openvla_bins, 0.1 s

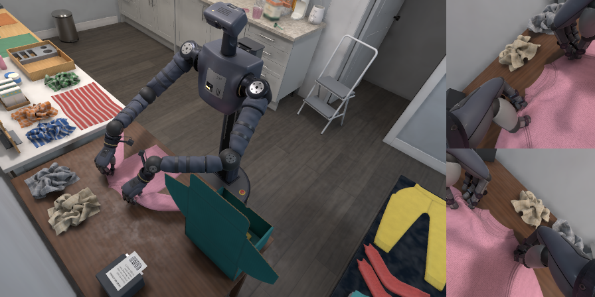R -534 117 1270, -4 72 69, -46 60 -66, 0, tips 14 39 126, 21 49 125, 4 48 126, -12 47 122, -28 54 109. L -407 215 1196, -15 65 75, 84 -31 44, 18, tips 14 -17 124, 21 -49 125, 4 -52 125, -12 -48 122, -28 -52 110. Base. Camera 1057, 11 -70 -71

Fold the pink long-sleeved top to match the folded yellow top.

128 128 128 128 128 128 0 129 133 126 128 125 127 128 126 127 128 128 128 128 128 128 128 128 128 128 128 128 40 128 128 128 128 128 128 128 129 128 128 128 128 128 128 128 128 128 128
